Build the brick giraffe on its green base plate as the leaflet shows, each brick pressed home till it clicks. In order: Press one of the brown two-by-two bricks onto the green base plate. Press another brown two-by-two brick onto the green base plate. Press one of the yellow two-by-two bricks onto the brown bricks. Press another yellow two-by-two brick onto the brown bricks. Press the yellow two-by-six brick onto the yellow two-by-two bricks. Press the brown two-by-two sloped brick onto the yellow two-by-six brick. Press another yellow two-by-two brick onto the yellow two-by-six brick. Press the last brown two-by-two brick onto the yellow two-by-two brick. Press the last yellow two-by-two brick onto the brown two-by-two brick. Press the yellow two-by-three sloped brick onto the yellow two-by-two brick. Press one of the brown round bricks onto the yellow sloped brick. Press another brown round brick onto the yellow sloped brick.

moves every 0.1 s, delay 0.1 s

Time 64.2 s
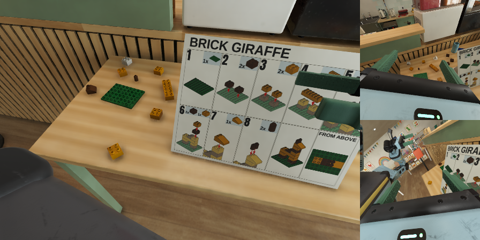C550 R539535291407507536536533587110e599596230 L440511336543530585580532449110e369555288

hold
B501502497
B505507489
B509513479
B514520470
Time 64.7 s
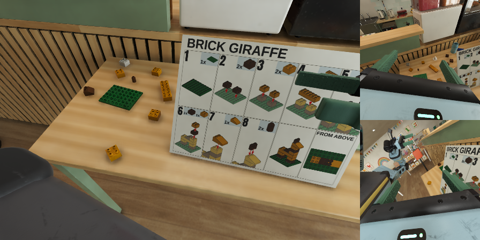C550 R539535291407507536537533587110e599596231 L440511336543530585579532449110e368555287

B518525462
B521529455
B523531450
B524532448
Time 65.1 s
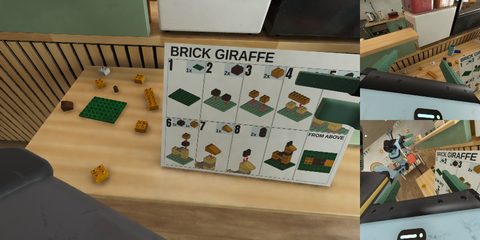C550 R539535291407507537537533587110e600596230 L440511336543530585580532449110e368555284

B524532449
B522531451
B520528456
B517524463
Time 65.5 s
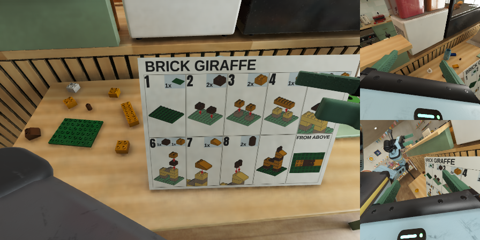C550 R539535291407507536537533587110e600596230 L440511336543530585580532449110e368555284

B513518471
B509512480
B504506490
hold
